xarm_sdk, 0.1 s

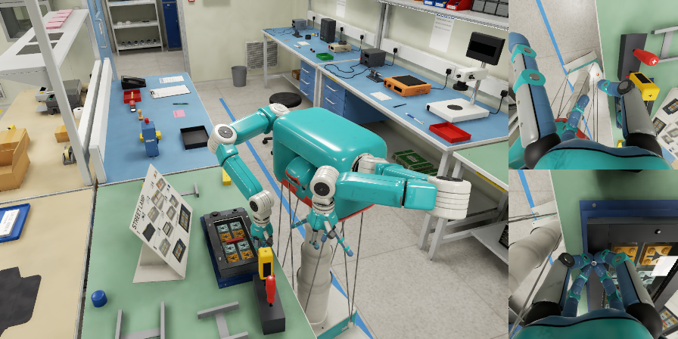R 332 57 80, 0 -1 -100, 50 -86 1, 6, tips 0 -9 122, 11 0 122, 0 10 122, -9 0 122. L 302 337 311, -1 0 -100, 94 34 -1, 22, tips 0 18 123, 95 0 110, 0 -18 124, -96 0 108. Base. Camera 871 940 1071, -43 -73 -53, -86 52 -3
right.set_servo_cartesian([332.1, 57.1, 80.5, 179.4, 0.1, 30.1])
right.set_gripper_position(39)
right.move_thumb(0.0, -9.2, 122.3)
right.move_index(10.9, 0.0, 122.4)
right.move_middle(0.0, 10.1, 122.1)
right.move_ring(-8.7, 0.0, 122.3)
left.set_servo_cartesian([301.9, 337.4, 310.7, -179.4, -0.2, 110.0])
left.set_gripper_position(149)
left.move_thumb(0.0, 17.5, 123.3)
left.move_index(94.7, 0.0, 109.9)
left.move_middle(0.0, -17.9, 123.6)
left.move_ring(-96.4, 0.0, 108.4)
base.move(0.0, 0.0, 0.0)

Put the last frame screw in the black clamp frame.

right.set_servo_cartesian([332.2, 57.2, 80.5, 179.4, 0.1, 30.2])
right.set_gripper_position(0)
right.move_thumb(0.0, -6.6, 121.2)
right.move_index(8.3, 0.0, 121.1)
right.move_middle(0.0, 7.3, 120.8)
right.move_ring(-5.5, 0.0, 120.7)
left.set_servo_cartesian([301.7, 337.4, 310.8, -179.4, -0.2, 110.0])
left.set_gripper_position(151)
left.move_thumb(0.0, 16.8, 123.3)
left.move_index(96.8, 0.0, 107.9)
left.move_middle(0.0, -18.0, 123.7)
left.move_ring(-95.9, 0.0, 108.9)
base.move(-0.1, 0.0, 0.0)
